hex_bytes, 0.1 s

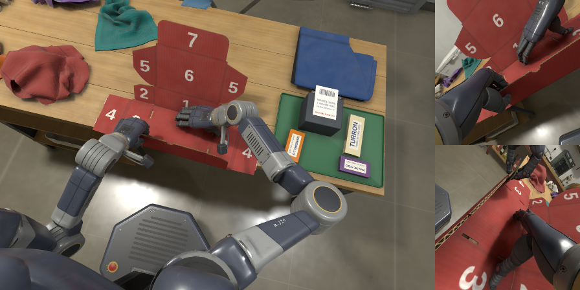R -19 832 339, 0 100 10, -97 -2 23, 96, tips 19 -35 107, 20 126 110, 3 127 109, -12 128 107, -30 122 87. L -198 775 280, 1 100 6, -27 6 -96, 2, tips 12 -43 120, 19 -60 123, 4 -60 122, -12 -63 122, -28 -65 109. Base. Camera 1610, 4 95 32, 100 -5 0

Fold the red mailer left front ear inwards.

8008008008008008000008008008008008008008008008008008008008008008008087FE7FD800800800FFF8097E97F77FD8127F680080F8018008008007FF812800800800800
